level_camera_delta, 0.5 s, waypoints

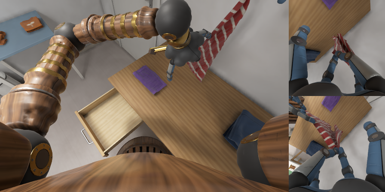R 377 208 551, -1 100 0, 83 1 56, 0, tips 0 -1 177, 115 0 177, 10 6 182, -116 0 177. L 189 404 389, 44 82 37, -64 0 76, 0, tips 0 5 179, 116 0 177, -4 -7 183, -116 0 177. Base. Head 0 63. Camera 1592, 0 89 45, 100 0 0

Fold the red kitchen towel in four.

R498512495496496505500t500532473i501500500m490442448 L479474478487500515500t500463470i500500500m504558449r500500500 B500500500 E501500
